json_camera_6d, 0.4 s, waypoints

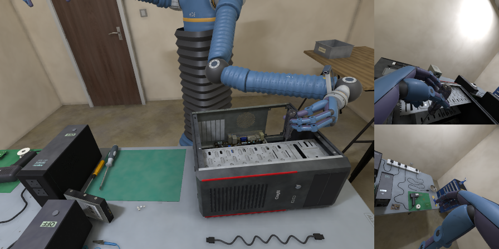R -558 -502 805, 10 83 55, -76 42 -50, 116, tips 15 -27 139, 23 111 142, 6 111 142, -11 112 137. L 325 -15 616, -93 30 21, 3 -50 87, 28, tips 14 -19 145, 24 -63 142, 6 -62 142, -10 -36 58. Camera 598, -9 -83 -55
{"right": {"position": [-0.558, -0.502, 0.805], "rotation": [0.643, 0.372, -0.669, -0.760, 0.420, -0.497], "gripper": 0.116, "thumb": [0.015, -0.027, 0.139], "index": [0.023, 0.111, 0.142], "middle": [0.006, 0.111, 0.142], "ring": [-0.011, 0.112, 0.137]}, "left": {"position": [0.325, -0.015, 0.616], "rotation": [-0.362, -0.815, -0.453, 0.035, -0.497, 0.867], "gripper": 0.028, "thumb": [0.014, -0.019, 0.145], "index": [0.024, -0.063, 0.142], "middle": [0.006, -0.062, 0.142], "ring": [-0.010, -0.036, 0.058]}}

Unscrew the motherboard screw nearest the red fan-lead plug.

{"right": {"position": [-0.558, -0.502, 0.805], "rotation": [0.643, 0.371, -0.670, -0.760, 0.420, -0.497], "gripper": 0.116, "thumb": [0.015, -0.027, 0.139], "index": [0.023, 0.111, 0.142], "middle": [0.006, 0.111, 0.142], "ring": [-0.011, 0.111, 0.137]}, "left": {"position": [0.325, -0.016, 0.618], "rotation": [-0.362, -0.815, -0.453, 0.034, -0.497, 0.867], "gripper": 0.014, "thumb": [0.016, -0.037, 0.145], "index": [0.022, -0.052, 0.137], "middle": [0.005, -0.052, 0.137], "ring": [-0.010, -0.036, 0.058]}}
